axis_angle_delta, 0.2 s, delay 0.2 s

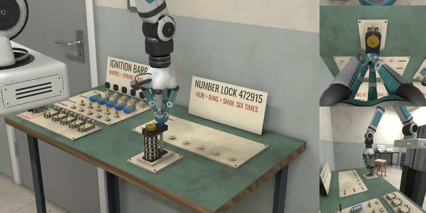R 498 25 124, 1 0 -100, 69 72 1, 4, tips 0 -9 148, 7 -2 150, 3 8 151, -7 9 149, -8 -2 151. Base. Camera -225 -894 593, 58 74 -35, 78 -62 -1

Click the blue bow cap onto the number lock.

position: -0.2 -0.1 -0.8; rotation: -0.18 0.98 -0.06 0.6; gripper: 0.0; thumb: 0.0 1.0 -0.5; index: -1.2 0.4 -0.6; middle: -0.8 -1.4 -0.7; ring: 0.9 -1.1 -0.7; little: 1.5 0.4 -0.7
base: 0.0 0.0 0.0
